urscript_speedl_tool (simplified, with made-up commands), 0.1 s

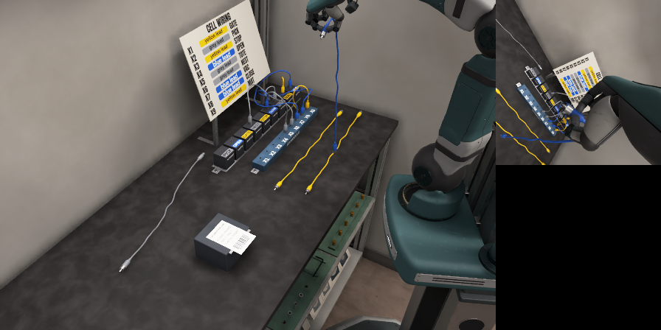R 203 501 1175, 24 93 28, -88 9 47, 2, tips 20 33 107, 19 55 109, 6 45 63. Base. Camera 1027, 0 63 77, 100 0 0

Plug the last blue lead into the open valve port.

speedl(in_tool([-0.077, -0.090, 0.040, 0.18, 0.05, 0.23]), a=5)
rq_move(255)
set_thumb([0.000, 0.000, 0.000])
set_index([0.000, 0.000, 0.000])
set_middle([0.000, 0.000, 0.000])
set_base([0.000, 0.000, 0.00])
